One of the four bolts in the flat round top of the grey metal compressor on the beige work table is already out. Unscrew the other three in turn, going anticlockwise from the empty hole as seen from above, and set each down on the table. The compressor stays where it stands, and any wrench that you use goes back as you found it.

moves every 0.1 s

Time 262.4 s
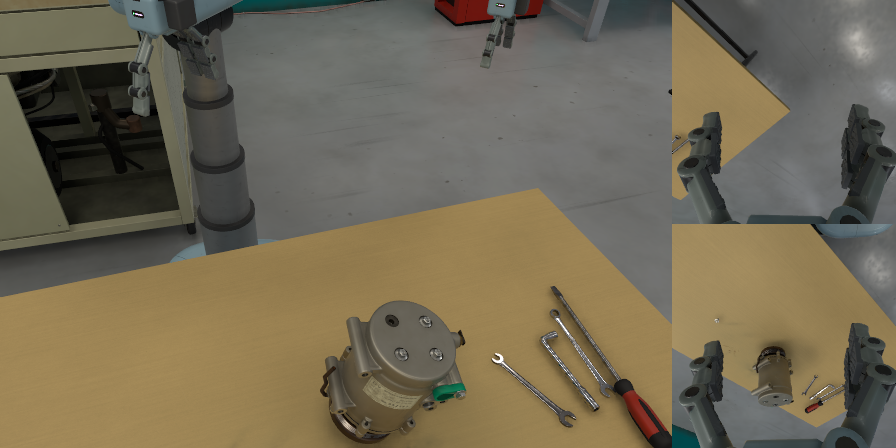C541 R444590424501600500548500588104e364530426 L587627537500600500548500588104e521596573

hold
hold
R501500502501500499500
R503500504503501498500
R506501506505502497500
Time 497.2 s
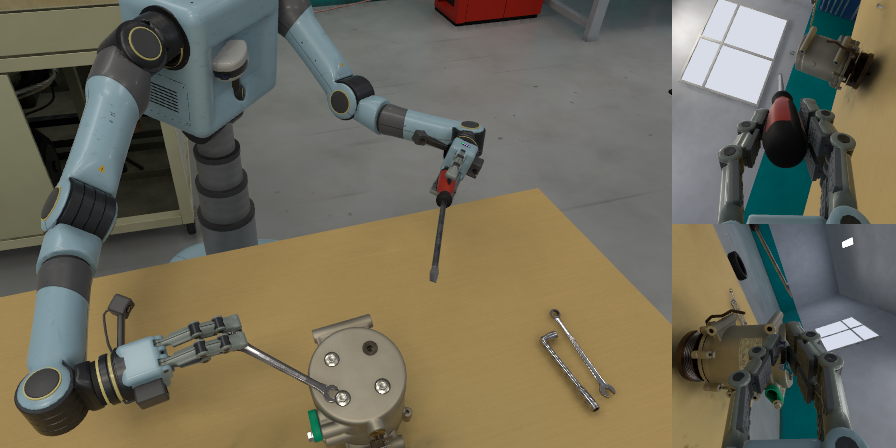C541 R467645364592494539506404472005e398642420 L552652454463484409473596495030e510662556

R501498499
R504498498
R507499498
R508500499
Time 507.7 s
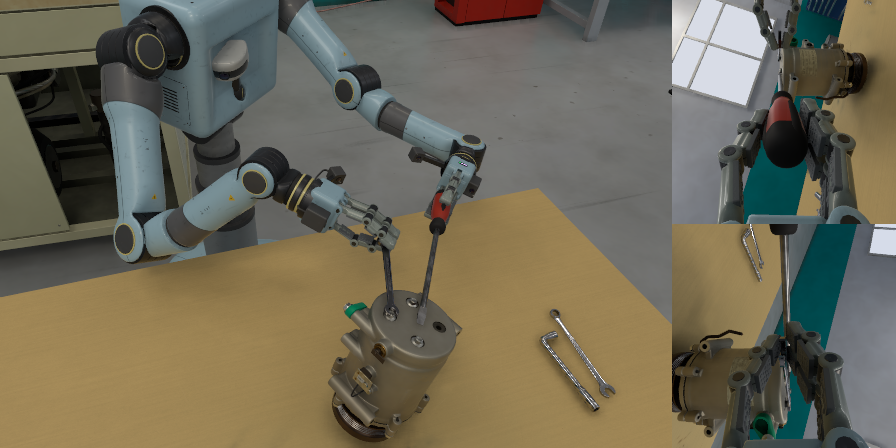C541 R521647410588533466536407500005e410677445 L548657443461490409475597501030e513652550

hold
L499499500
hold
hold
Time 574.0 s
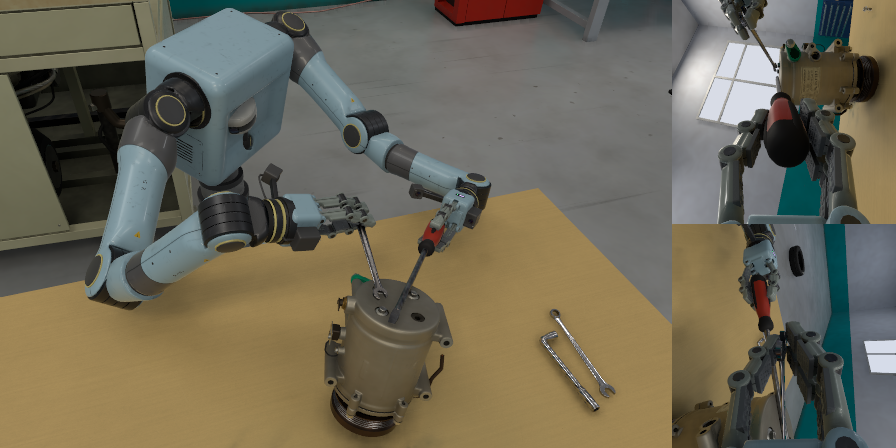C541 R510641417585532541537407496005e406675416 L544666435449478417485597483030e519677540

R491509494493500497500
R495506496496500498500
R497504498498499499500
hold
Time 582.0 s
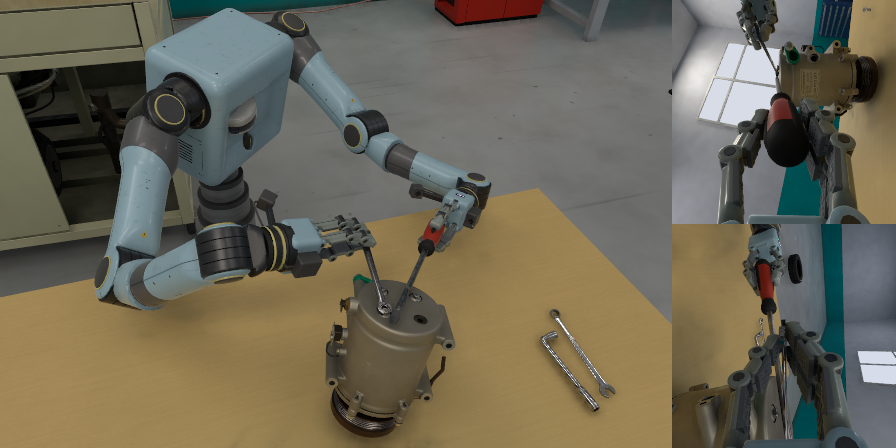C541 R510643408584530545534406500005e410676416 L544666435449478417485597483030e519677540

R500503500498501499500
R500502500498501499500
hold
R500499500
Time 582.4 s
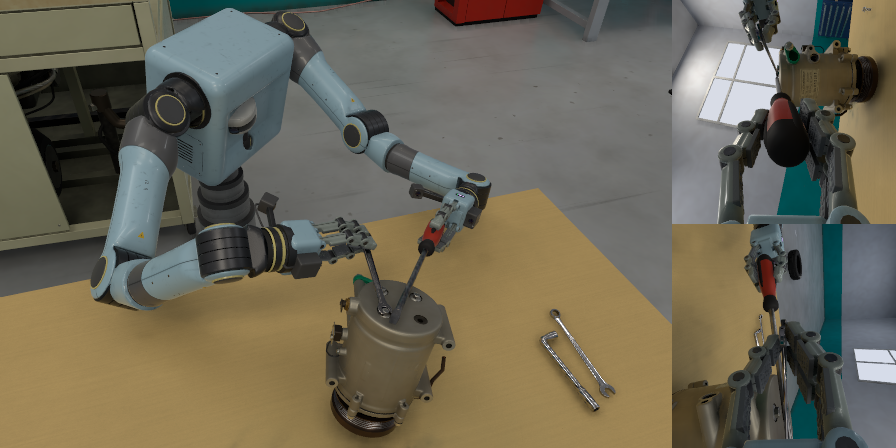C541 R510644408585530544533405502005e408676416 L544666435449478417485597483030e519677540

hold
hold
hold
R500499501499500500510
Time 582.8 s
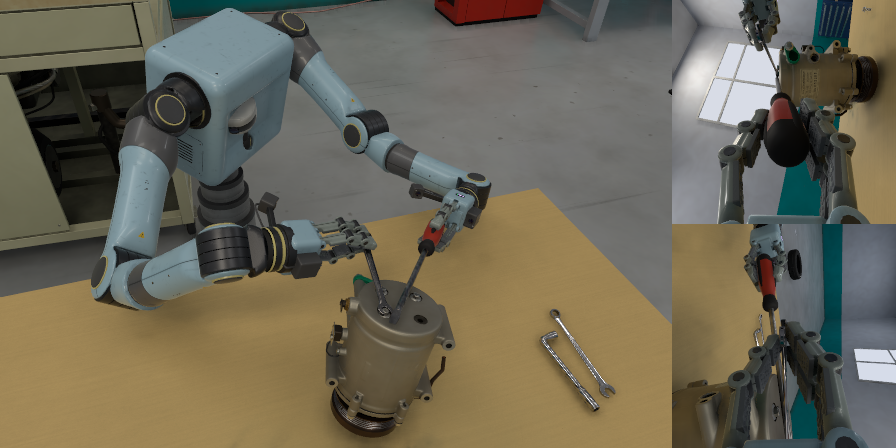C541 R510644408585530544533405502005e408676416 L544666435449478417485597483030e519677540

R501498501499501500507
R503497501498502499500
R503497501498503499500
R504498501497504499500
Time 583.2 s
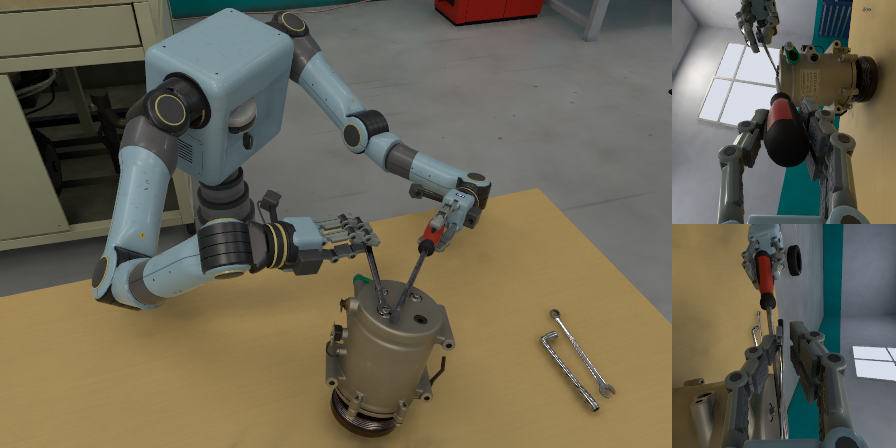C541 R511643408586531541532405504013e409676416 L544666435449478417485597483030e519677540

R505499501497505499500
R507499502497506499500
R507500504498507500500
R506500505499507500500
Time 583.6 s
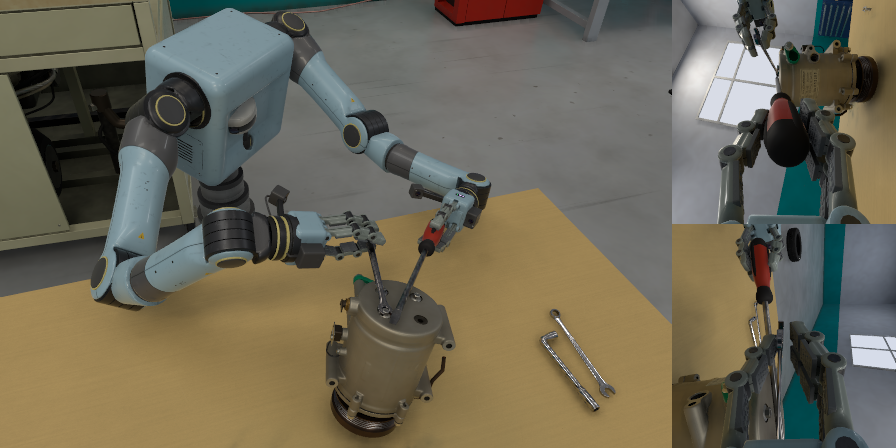C541 R514643409589531533532405505013e408677417 L544666435449478417485597483030e519677540

R505500505499506500500
R504500504500505500500
R504500504500503500500
R502500502501502500500
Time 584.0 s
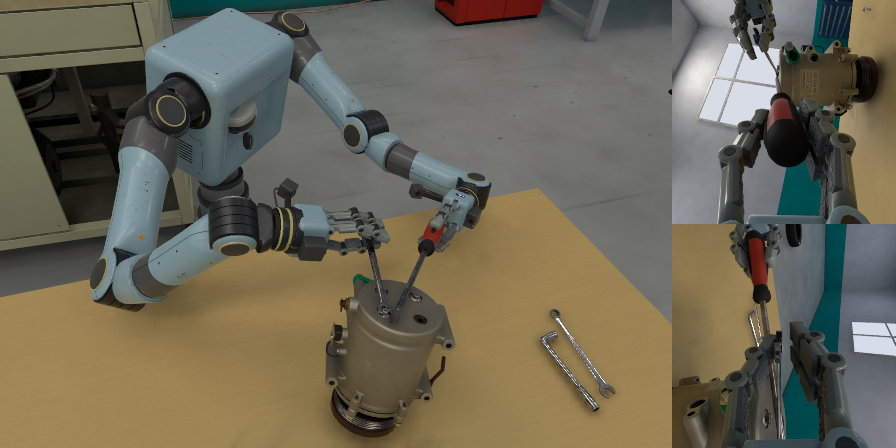C541 R516643410591532526532405503013e407678417 L544666435449478417485597483030e519677540

hold
R499500500
hold
hold
hold
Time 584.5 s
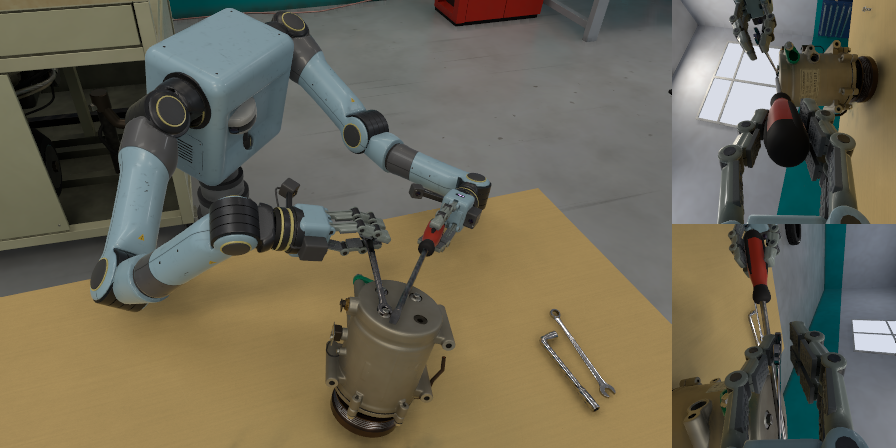C541 R516644410591532526532405502013e407678417 L544666435449478417485597483030e519677540

R500500501500500500487
hold
R499502500501500499500
R497503499501500498500
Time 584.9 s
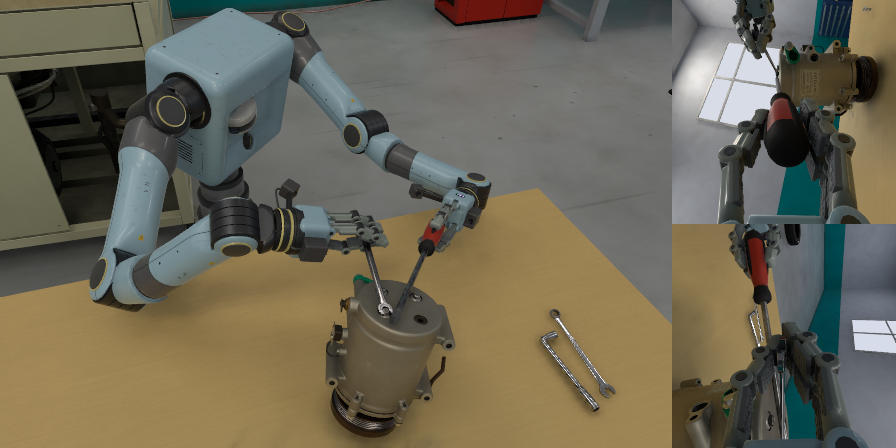C541 R516644410592531526532405501000e407678417 L544666435449478417485597483030e519677540

R495505498500498497500
R493505498498495497500
R491508497496493497500
R490509497495493497500
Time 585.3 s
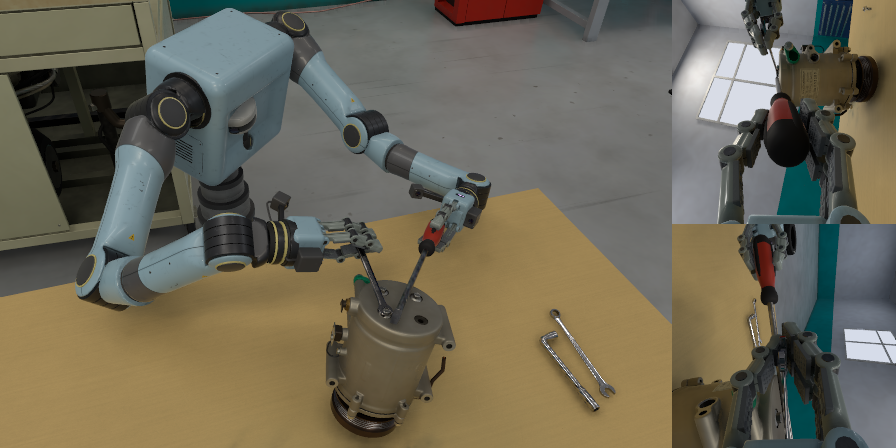C541 R513647410591528531528404506000e401677417 L545666435449478417485597483030e519677540

R490509496495493498500
R490507497497493499500
R491504498499493500500
R491501498500493501500
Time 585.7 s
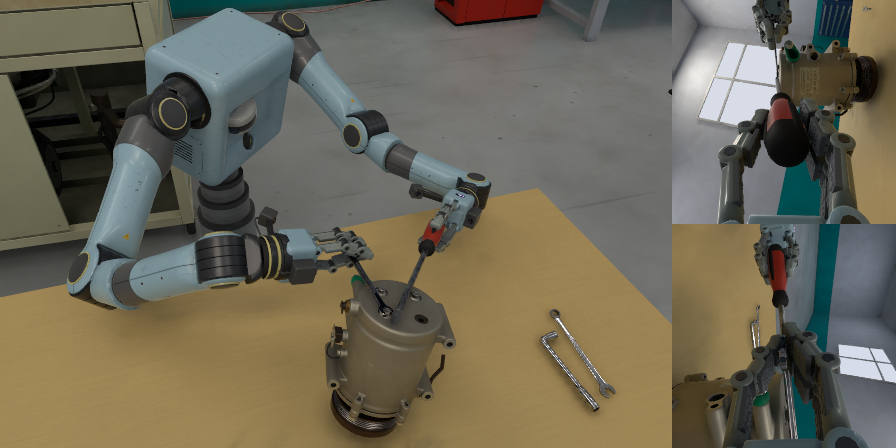C541 R510650409588528539525404512000e399676417 L544666435449478417485597483030e519677540

R492498499501494501500
R492497499501495501500
R495498500501497500500
hold
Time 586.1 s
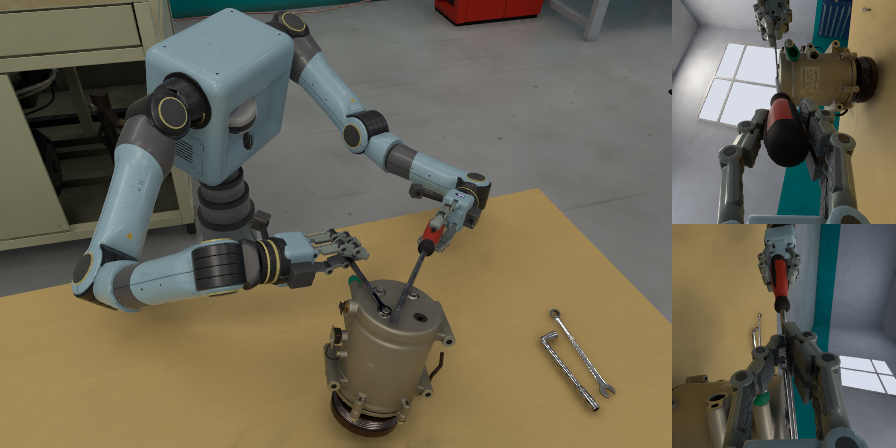C541 R508650408585528544525404513000e400676417 L544666435449478417485597483030e518677540

hold
R494498499500497500500
R491498498500495501500
R489497497501494501500
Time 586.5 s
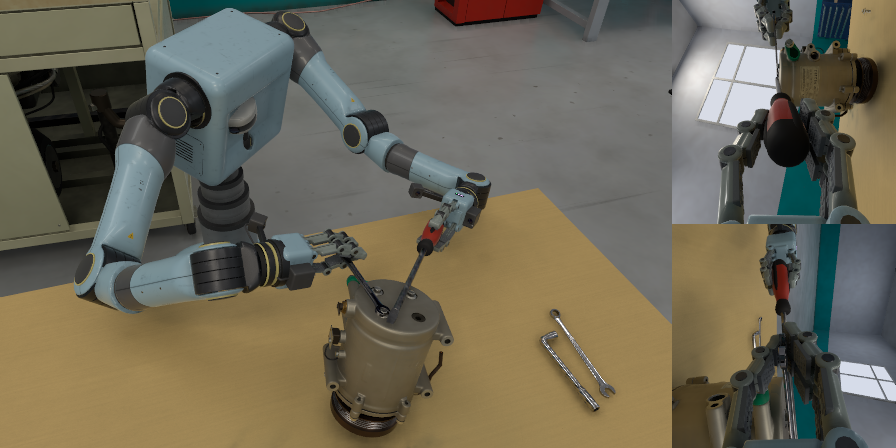C541 R507650408583529548525404514000e401676417 L544665435448478417485598483030e518677540

R488497496501493501500
R487496496501492501500
R487496495501492501500
R486495494501493502500
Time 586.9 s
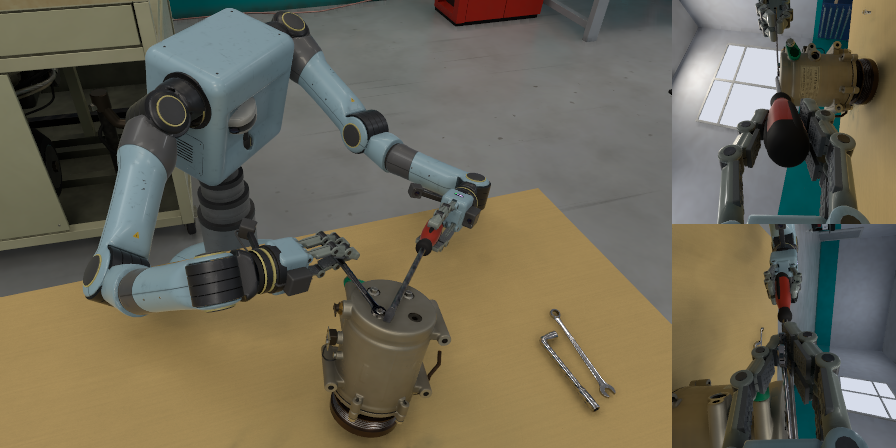C541 R504649408578529555525404515000e405676416 L543665435448478417486597483030e518676540

R485495494501493502500
R485495493501493502500
R486495493501494501500
R487495492501496501500
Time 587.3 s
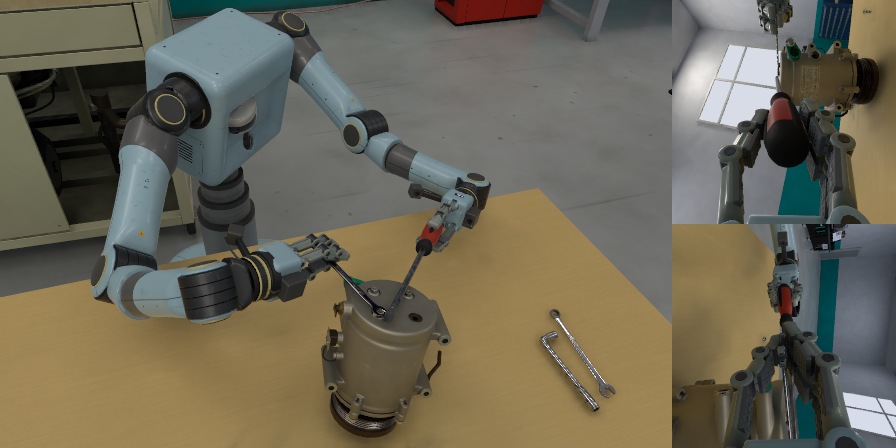C541 R500648406572529563526405515000e409674416 L544665435448478417485597483030e518676540

R487495492500497501500
hold
R494497497
hold
hold
